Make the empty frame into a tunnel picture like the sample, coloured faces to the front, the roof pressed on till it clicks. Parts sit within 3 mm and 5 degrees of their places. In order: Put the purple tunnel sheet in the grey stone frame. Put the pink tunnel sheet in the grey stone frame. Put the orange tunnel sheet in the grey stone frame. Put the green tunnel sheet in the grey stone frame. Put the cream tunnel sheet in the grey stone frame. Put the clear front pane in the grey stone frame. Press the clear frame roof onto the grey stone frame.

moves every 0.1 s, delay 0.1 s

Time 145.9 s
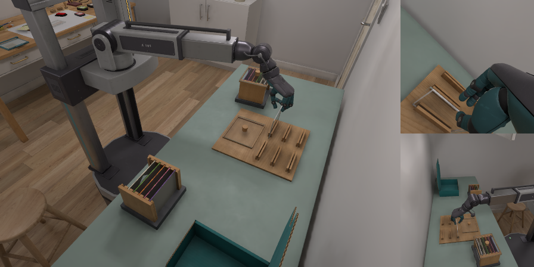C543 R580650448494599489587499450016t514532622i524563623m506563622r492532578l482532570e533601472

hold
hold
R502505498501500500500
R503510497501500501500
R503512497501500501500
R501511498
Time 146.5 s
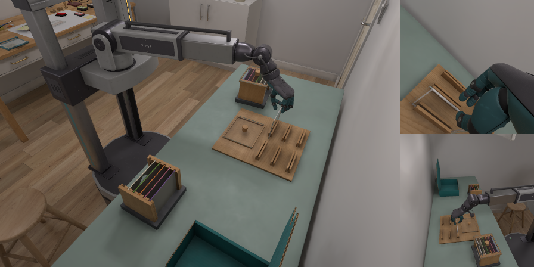C543 R581653447494599490587500450016t514532622i524563623m506563622r492532578l482532570e535603471

R500507499
hold
hold
hold
R499504499t501503500i500496499m500498500
R499508499500500499500t501504501i500494499m500496501
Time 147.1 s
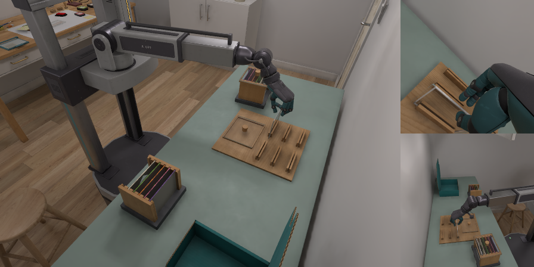C543 R581656447494599490587501450015t515532622i524562623m506563622r492532578l482532570e534605471

Ri500496499
R500502499t500504500i500499500m500496500
Rt500505500i500498500m500494500
Rt500505500i500496499m500494500
Rt500505500m500495500
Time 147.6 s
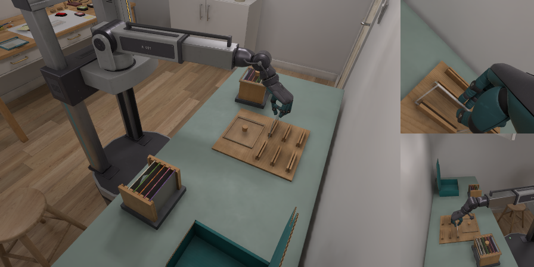C543 R581657447494599490587500450003t515538622i524557622m506556623r492532578l482532570e534607471

Rt500503500i500496499m500498500
Rt502517492i498493498m499491495r500499498l501500499
Rt505533480i496485494m498483489r500499496l501499497
Rt508542468i495479490m498477484l502499496
Rt508541470r500499496l502499496
Ri497478489m497477485r500499496l502500496
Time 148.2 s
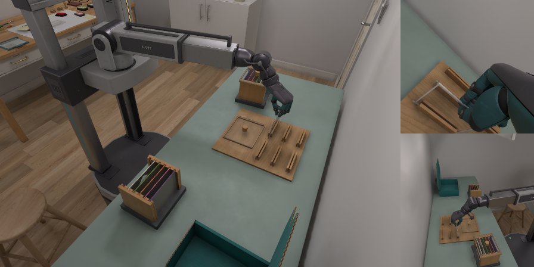C543 R581657447494599490587500450000t515542621i522553621m506553623r492531575l483531567e534607471

Rr500499496l501499496
Rr500499496l501499496
Rr500499496l501499496
Rr500499496l502499505
hold
hold
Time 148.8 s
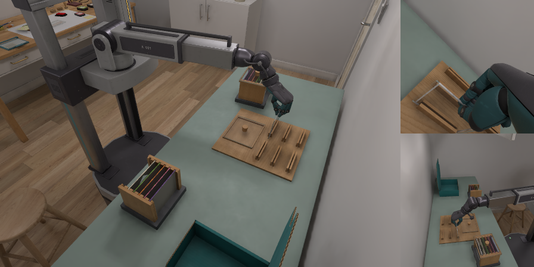C543 R581657447494599490587500450000t515542621i522553621m506553623r492529571l484528564e534607471

Rl501500507
hold
Rl502501507
hold
hold
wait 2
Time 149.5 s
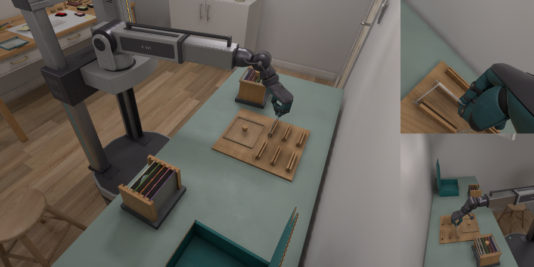C543 R581657447494599490587500450000t515542621i522553621m506553623r492529568l483528572e534607471

R500496499
R500490499
R500480499
R498469498
R492456495
R484448491499500498500
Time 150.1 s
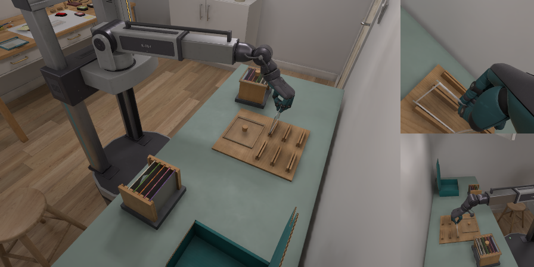C543 R579644446495599490587500450000t515542621i522553621m506553623r492529568l483528572e533596470

R474452486494500491500
R465462481490500484500
R455472476488500481500
R449480473488500481500
R445487470489501483500
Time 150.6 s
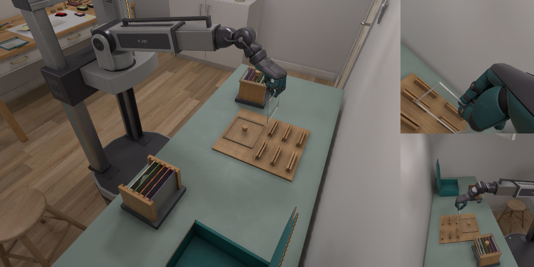C543 R564626437517596476584473452000t515542621i522553621m506553623r492529568l483528572e504589469

R445493468490501486500
R447498465492501489500
R450500462494501491500
R455501456495501494500
R459501452496501497500
